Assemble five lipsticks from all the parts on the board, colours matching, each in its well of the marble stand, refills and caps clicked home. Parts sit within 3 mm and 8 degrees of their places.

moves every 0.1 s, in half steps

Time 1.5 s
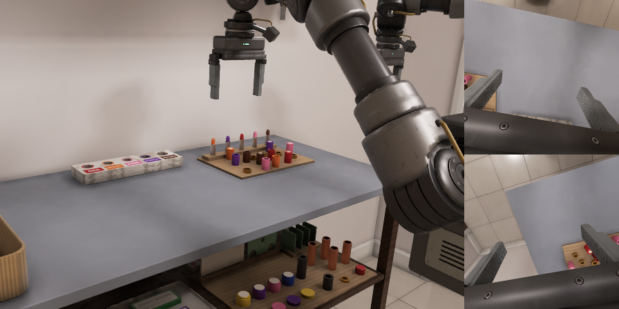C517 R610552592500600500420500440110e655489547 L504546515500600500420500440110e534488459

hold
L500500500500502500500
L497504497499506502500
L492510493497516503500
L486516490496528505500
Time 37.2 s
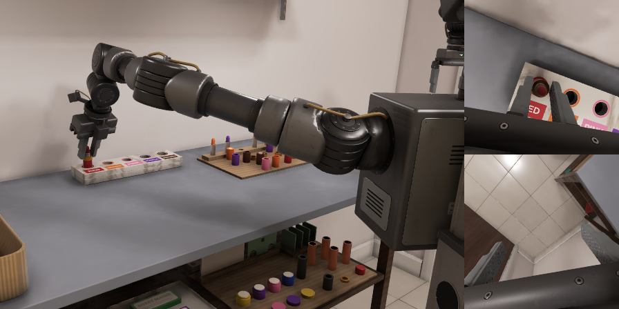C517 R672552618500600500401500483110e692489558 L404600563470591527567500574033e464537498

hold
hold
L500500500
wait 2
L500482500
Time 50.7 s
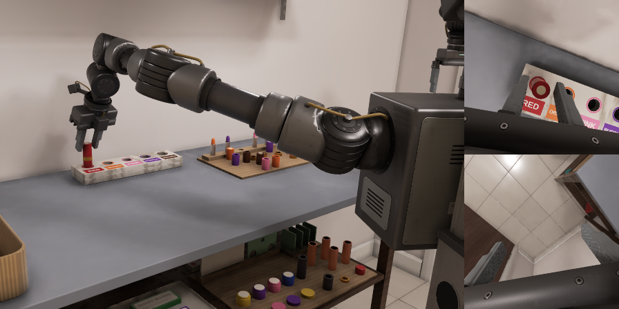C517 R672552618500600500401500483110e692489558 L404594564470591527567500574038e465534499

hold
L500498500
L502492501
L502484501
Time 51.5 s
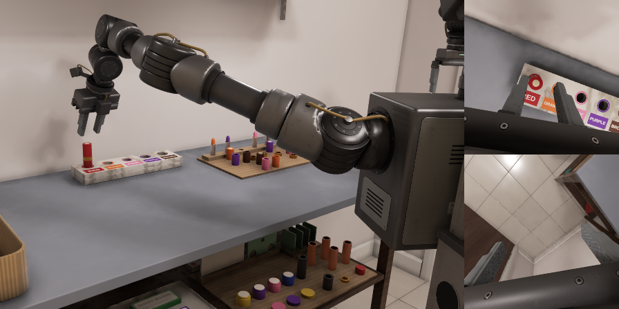C517 R672552618500600500401500483110e692489558 L407581564470591527567500574038e468528501

L577434521499502498500
L597464525497502497500
L608496529
L612512530497500497500
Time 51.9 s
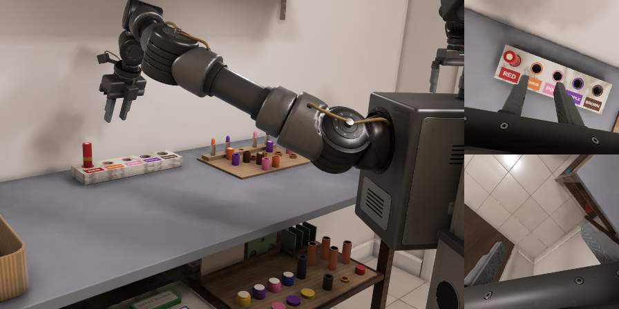C517 R672552618500600500401500483110e692489558 L423574569471592526568500574038e469523498

L617520529
L617520529e511474504
L617522529499502496500e515472511
L616522531497502495500e522470523
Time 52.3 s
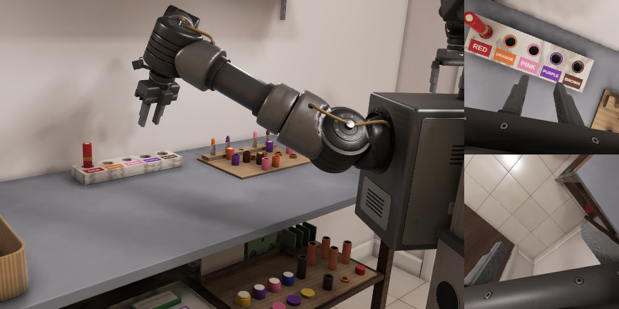C517 R672552618500600500401500483110e692489558 L448578575472593525568500573038e470519498

L616522531e525472533
L614522531497500497500e528476540
L617522529497500495500e528482544
L617522529497502495500e533486550
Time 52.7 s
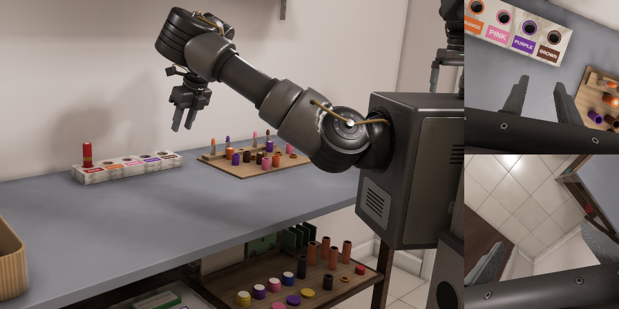C517 R672552618500600500401500483110e692489558 L467582581473593524568501573038e475514505

L614522531e541478552
L614520531497502497500e550472555
L614518531e553474558
L615520529e555484561
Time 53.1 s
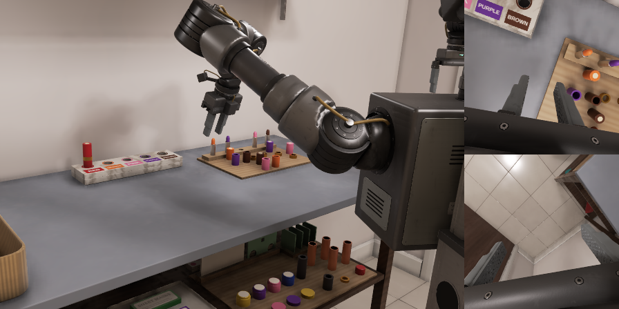C517 R672552618500600500401500483110e692489558 L492586587475594523569501573038e484509516

L614520531499500496500e554492563
L612520530497500495500e558494562
L614520531497502495500
L615520529
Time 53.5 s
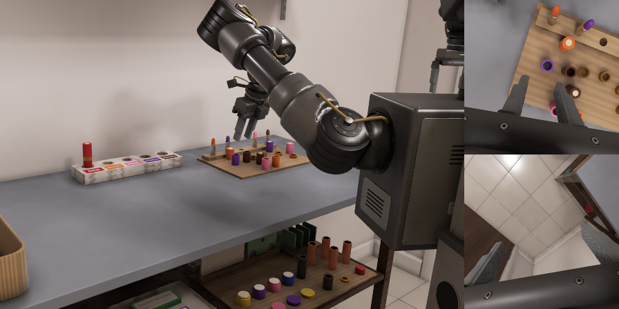C517 R672552618500600500401500483110e692489558 L511590593477595521569500573038e496508528

L612518530499502498500
L610520530
L595528525499500498500
L574538518e556516544
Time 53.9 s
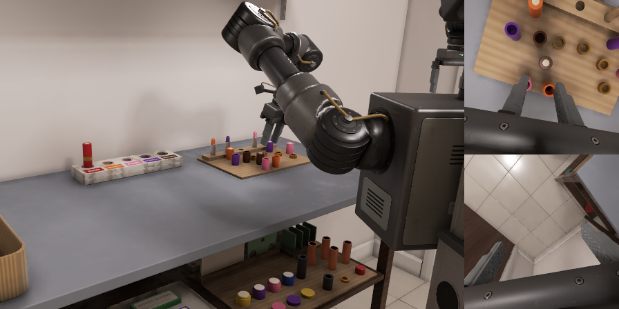C517 R672552618500600500401500483110e692489558 L534595599478595520569500572038e510509540

L545538512
L519530506
L504518501
hold
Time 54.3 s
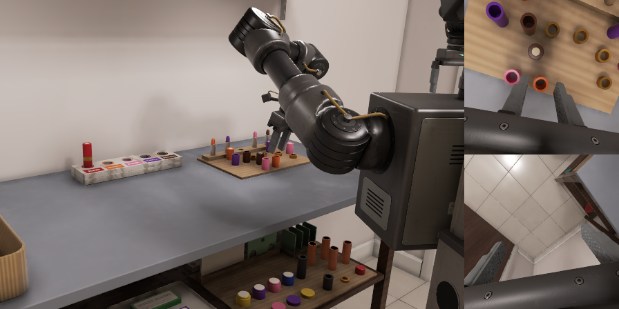C517 R672552618500600500401500483110e692489558 L538600600479596520569500572038e514512544

hold
hold
L500508500
L501518502
L499528502
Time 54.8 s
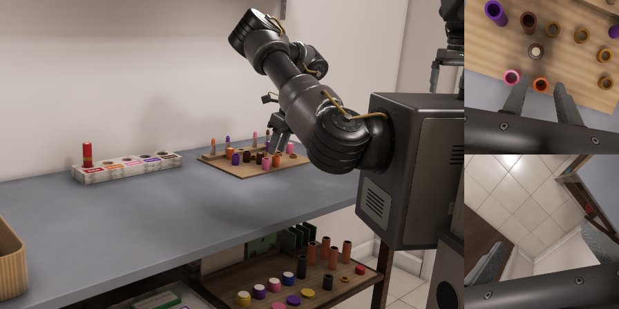C517 R672552618500600500401500483110e692489558 L538602600479596521569500572038e514513545

L501530502
L500526500
L501518498
L499510498
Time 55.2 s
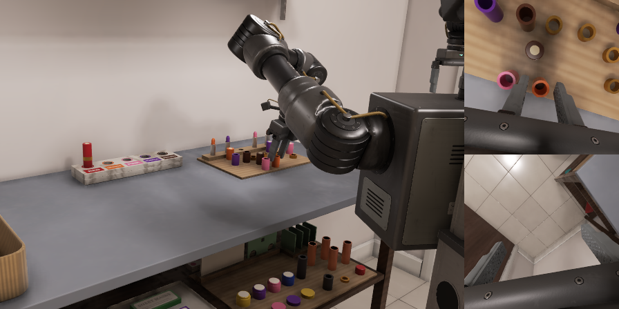C517 R672552618500600500401500483110e692489558 L538607600479596521569500572038e514517547

hold
L500500500
L500500500500500500462
hold
hold
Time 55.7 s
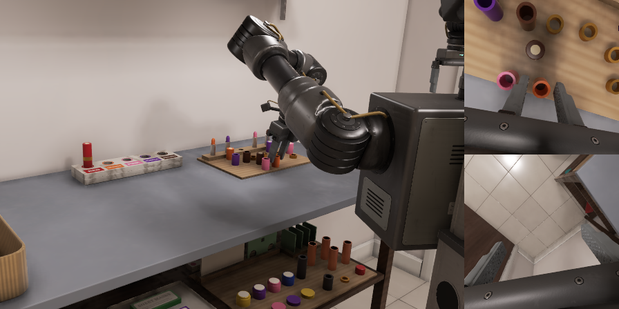C517 R672552618500600500401500483110e692489558 L538607600479596521569500572031e513517547

hold
hold
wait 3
L500484500
L498464499
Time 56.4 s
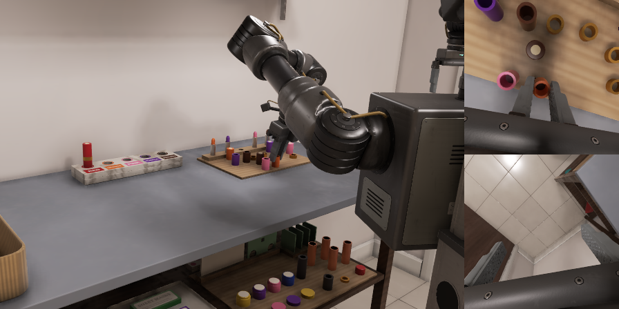C517 R672552618500600500401500483110e692489558 L538607600479596521569500572023e513517546

L486434498
L471418493
L441424486500502500500e465454452
L414444480
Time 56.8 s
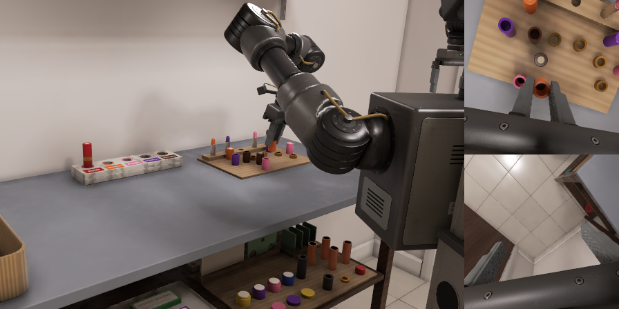C517 R672552618500600500401500483110e692489558 L532593599479595521569500572023e510509540

L394472476
L387494474
L384506475500502500500
L386506476e433514446
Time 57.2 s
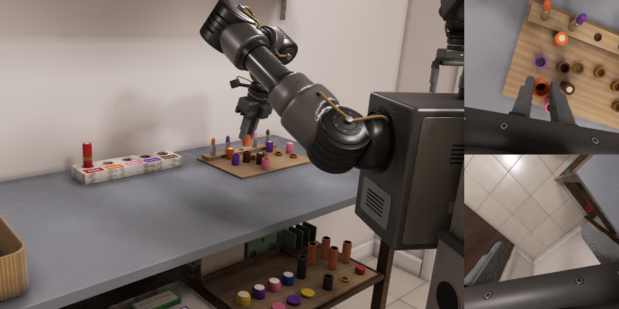C517 R672552618500600500401500483110e692489558 L511590594479596521570500571023e496509529

L387506474e441514446
L387506474499500502500
L387506474499502502500
L386508476
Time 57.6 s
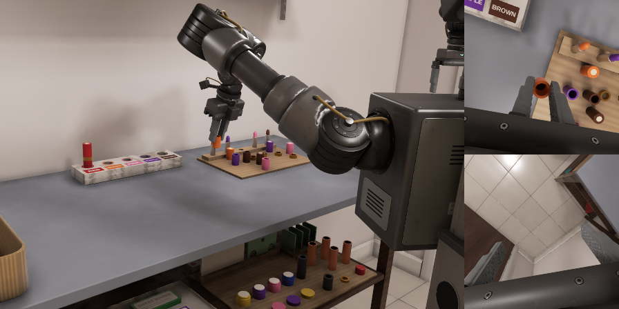C517 R672552618500600500401500483110e692489558 L492591590479596521571500571023e484512519

L384508475500502500500
L385506473e462518455
L385506473
L387506474
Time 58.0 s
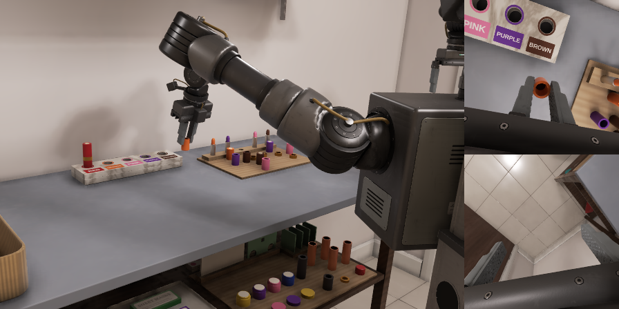C517 R672552618500600500401500483110e692489558 L467593584480596521572500570023e476516510

L388506476499502502500e469536472
L386506476e475534478
L384508475e479534485
L384506475500502500500e487528494
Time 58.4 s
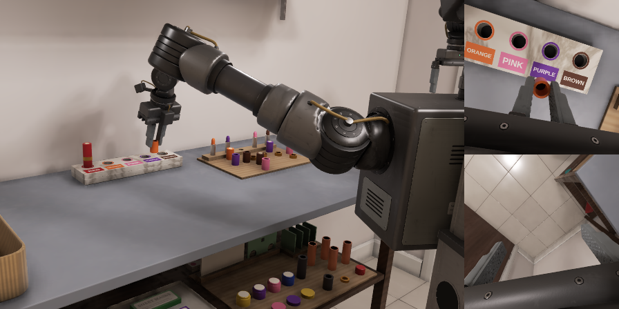C517 R672552618500600500401500483110e692489558 L448594580480596521572500569023e471523505

L386506476e491532503
L391506475e497530516
L400508478e504530526
L415510483e510530536
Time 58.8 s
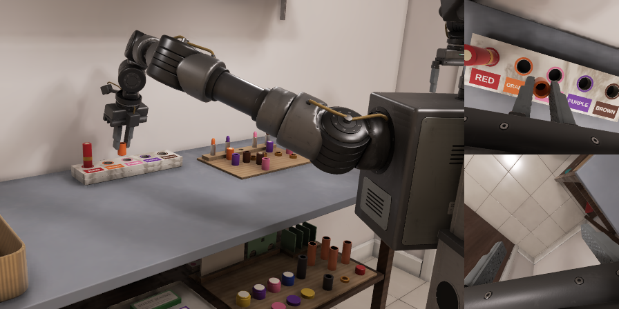C517 R672552618500600500401500483110e692489558 L423596574481596521573499568023e471529508

L445516489e508528530
L472518496
L492514500
hold
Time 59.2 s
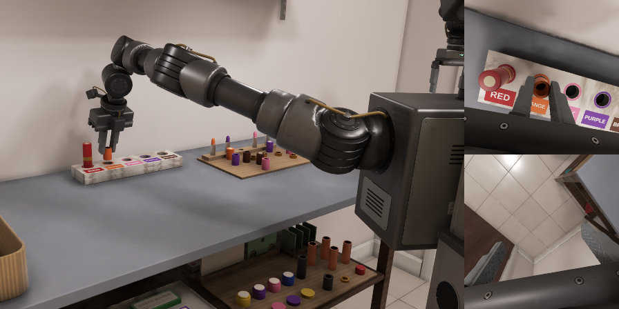C517 R672552618500600500401500483110e692489558 L416599573480596521573500568023e472533513

hold
hold
L502506501
L502512501
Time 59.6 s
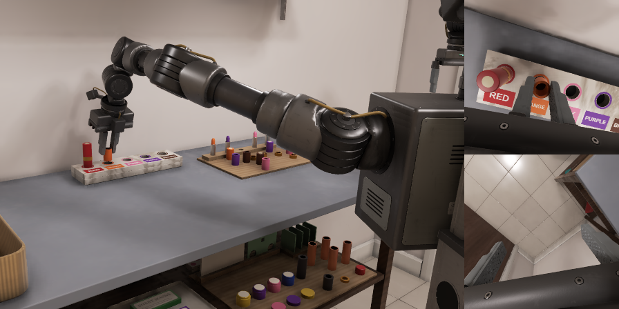C517 R672552618500600500401500483110e692489558 L416599573480596521573500568023e471533513

L502516499
L501516498
L500518500
L502518501
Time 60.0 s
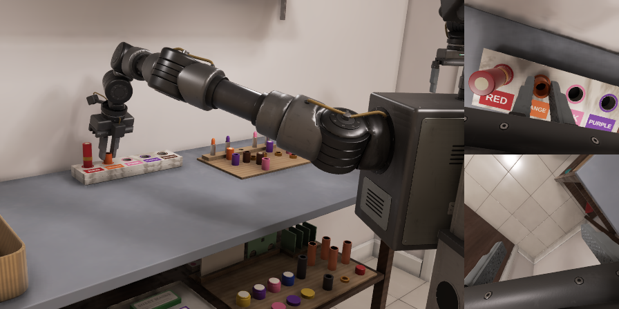C517 R672552618500600500401500483110e692489558 L416603573480596521573500569023e470535512

L502516501
L500512500
hold
hold
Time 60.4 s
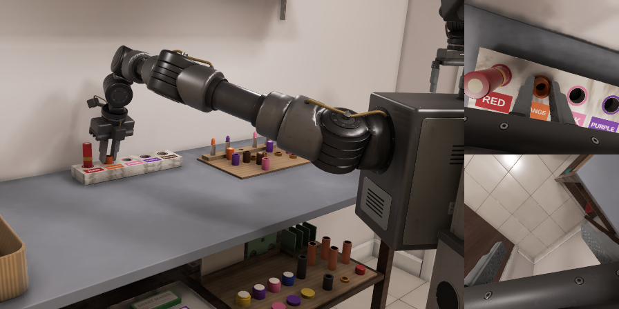C517 R672552618500600500401500483110e692489558 L416605573480596521573500568023e470536511

hold
L500502500500500500516
hold
hold
hold
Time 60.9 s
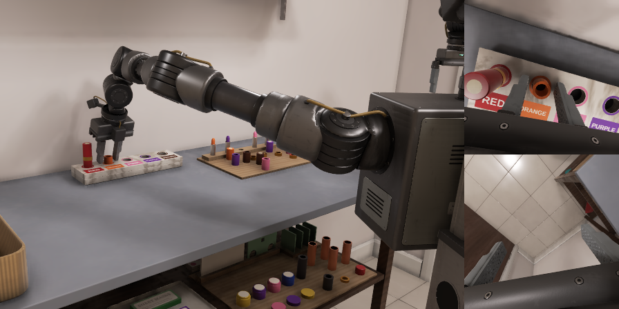C517 R672552618500600500401500483110e692489558 L416605573480596521573500568039e470536511

hold
L501492498
L502484501
L509458505
L523438513502500501494
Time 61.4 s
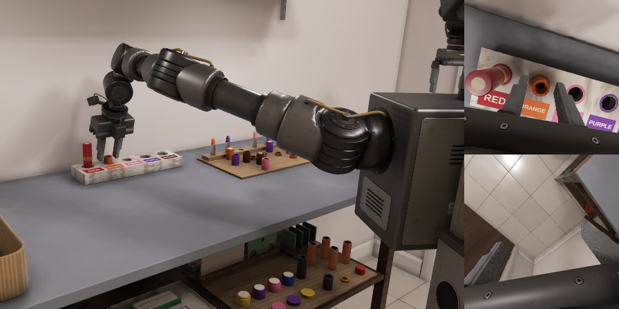C517 R672552618500600500401500483110e692489558 L417602573480596521573500568039e470534511

L552434528501500502500
L581448544503500503500
L598470555503500503500
L605486559503500503500
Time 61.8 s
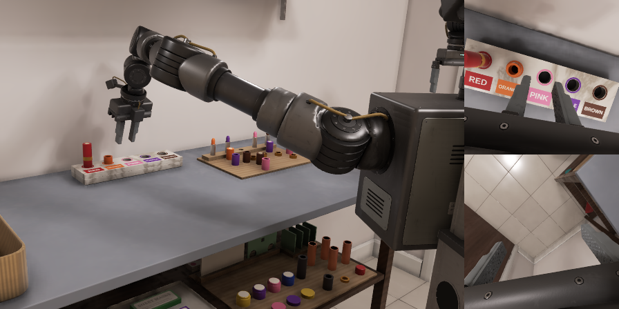C517 R672552618500600500401500483110e692489558 L430592580478595523573500569033e472528510

L608496562503500503500
L609496561503500503500
L607496560505500504500e525484535
L607496560505500504500
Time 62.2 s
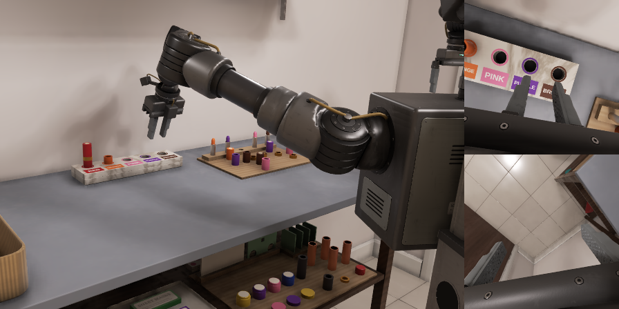C517 R672552618500600500401500483110e692489558 L450591592476594525573500569033e475526515

L609496561505500504500e541478550
L607496560e551474553
L607496560503500503500e556476557
L605496559503500503500
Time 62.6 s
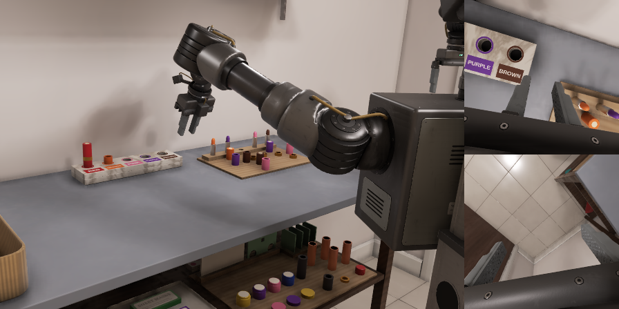C517 R672552618500600500401500483110e692489558 L469590603474592527572500569033e484521525

L596498555503500503500
L582500546
L555510532502500501500
L531518516
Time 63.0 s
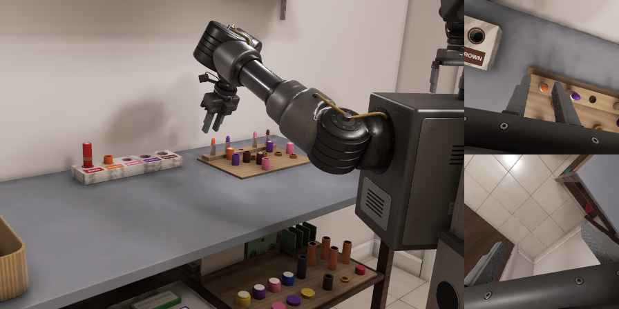C517 R672552618500600500401500483110e692489558 L488591614472591529572501569033e494521535

L509516505
hold
hold
hold
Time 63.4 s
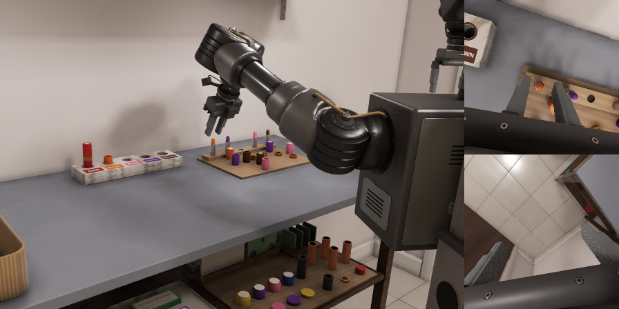C517 R672552618500600500401500483110e692489558 L489593614472591529572500569033e494522536

hold
L500512500
L500526500
L500542500
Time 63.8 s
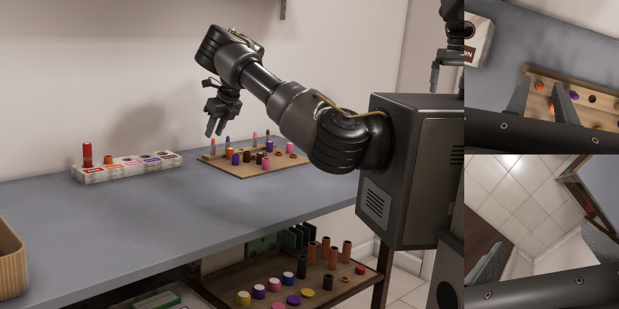C517 R672552618500600500401500483110e692489558 L489595614472591529572500569033e494523536

L500546500
L500540500
L500528500
hold
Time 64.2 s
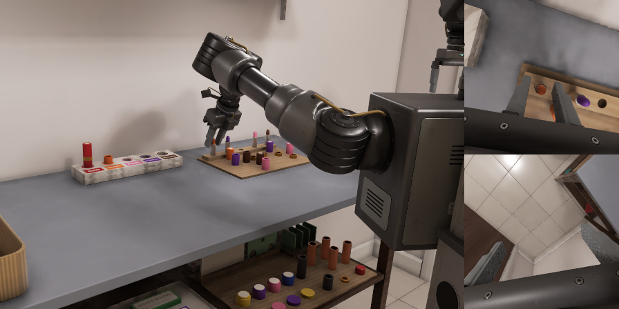C517 R672552618500600500401500483110e692489558 L489602614472591529572500569033e493527537

hold
L500500500
L500500500500500500468
hold
hold
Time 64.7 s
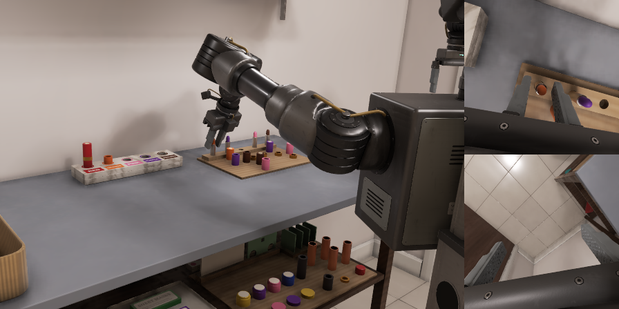C517 R672552618500600500401500483110e692489558 L489603614472591529572500569024e492528537

hold
hold
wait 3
L500484500
L497468497
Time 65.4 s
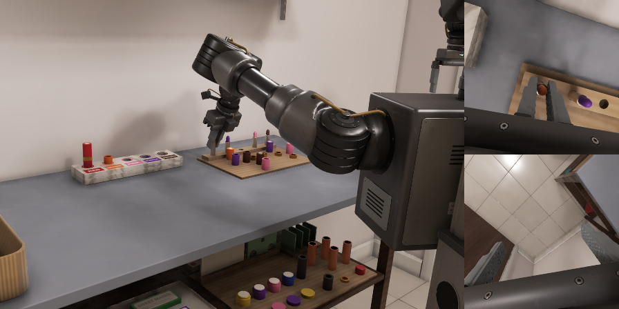C517 R672552618500600500401500483110e692489558 L489602614472591529572500569015e493527537

L479448487
L456442472e479466464
L427454459e460474446
L408476447
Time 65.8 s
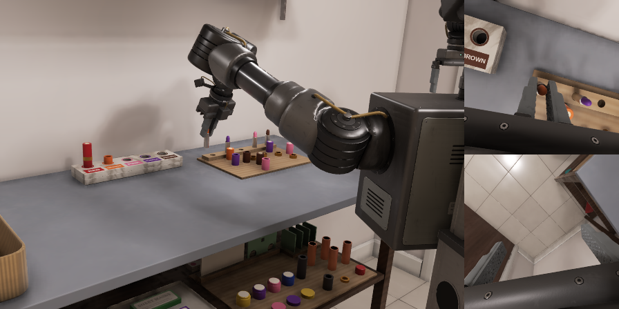C517 R672552618500600500401500483110e692489558 L481593610472591529572500569015e489522531

L399490442
L399492442
L399490442
L399490440
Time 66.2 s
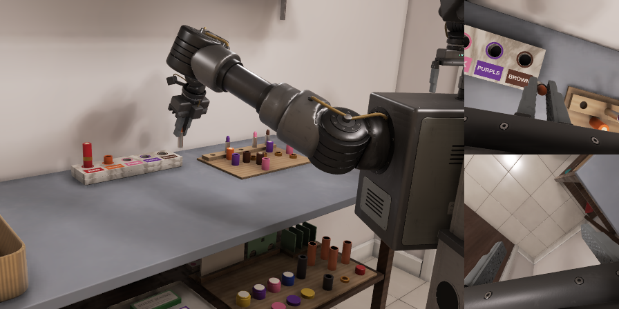C517 R672552618500600500401500483110e692489558 L464591600472591529572500569015e478523518

L399490440
L397492441e466508439
L397492441500502500500e472506449
L399490442e477506453
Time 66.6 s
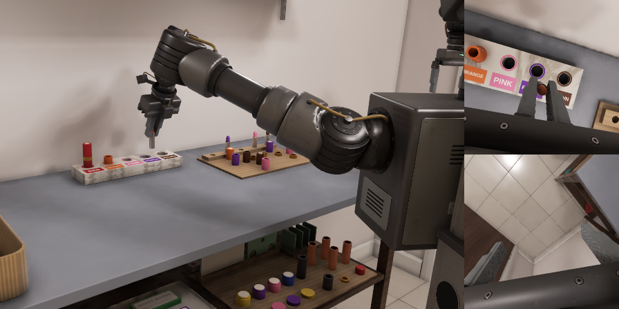C517 R672552618500600500401500483110e692489558 L442589587472591529573500569015e471525507

L399490442
L400490442
L409494447
L424498456
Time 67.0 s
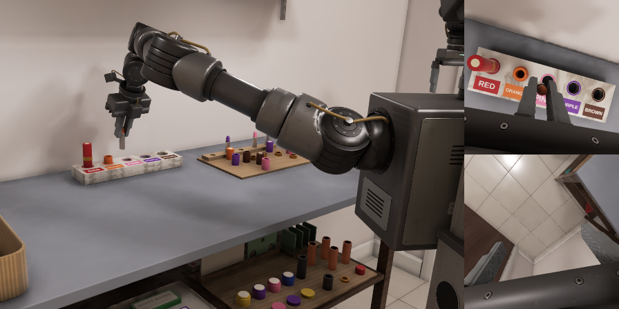C517 R672552618500600500401500483110e692489558 L423588576473592530573500568015e468527501

L450508472
L477516487
L493512496
L498506499
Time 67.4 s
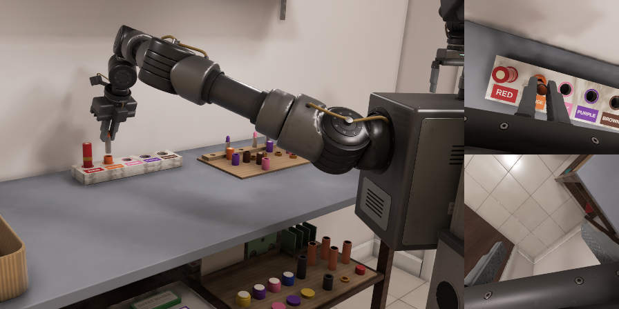C517 R672552618500600500401500483110e692489558 L416589572472591530573500568015e467528500

hold
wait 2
L501502502
L500506506
L500508506
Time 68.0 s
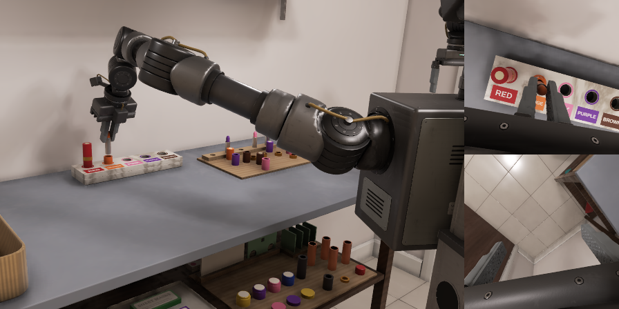C517 R672552618500600500401500483110e692489558 L416590573472591530573500568015e467529500

L499510504
L500512500
L501514498
L500510500
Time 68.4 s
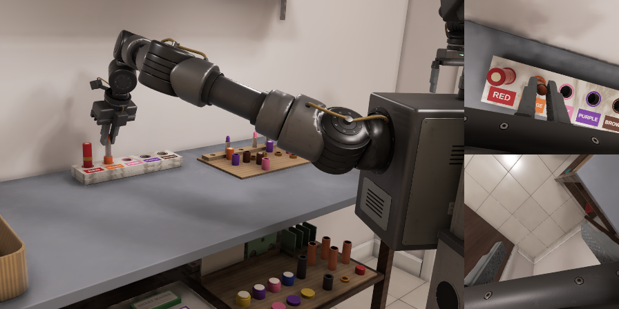C517 R672552618500600500401500483110e692489558 L416593573472591530573500568015e467530500

L500506500
hold
hold
hold
L500510500
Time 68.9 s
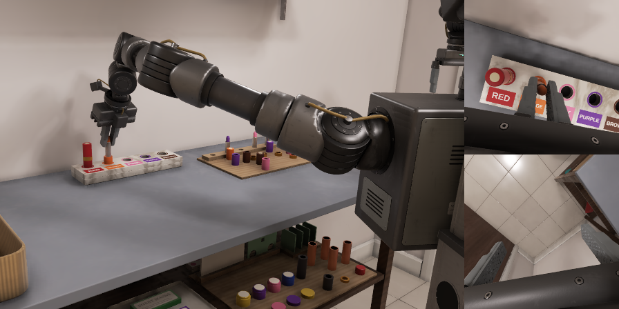C517 R672552618500600500401500483110e692489558 L416594573472591530573500568015e467530500

L500520500
L500528500
L500530500
L500528500e493522496
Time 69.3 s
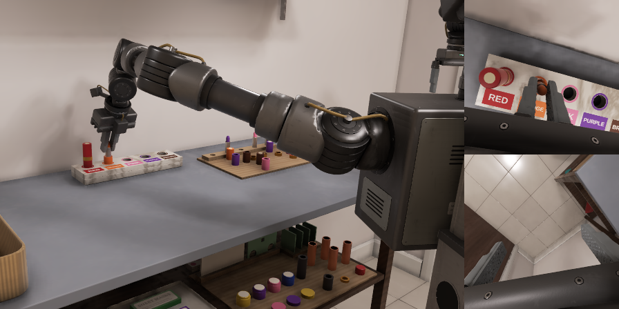C517 R672552618500600500401500483110e692489558 L416598573472591529573500568015e466533500

L500524500e493524496
L500526500e495520496
L498530499e496518499
Le498518501
